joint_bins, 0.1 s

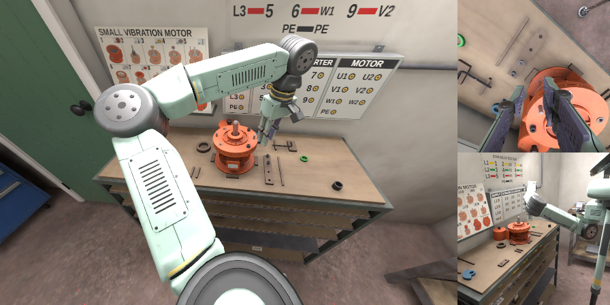R joints -49 116 73 104 66 101 80, 673 -54 174, 7 8 -99, -64 77 2, 28. Torso joints 619. Base. Head 9 43. Camera 238 12 494, 72 11 -68, 15 -99 0

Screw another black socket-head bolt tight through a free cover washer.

133 126 131 126 129 127 93 60 128 128 128 128 128 128
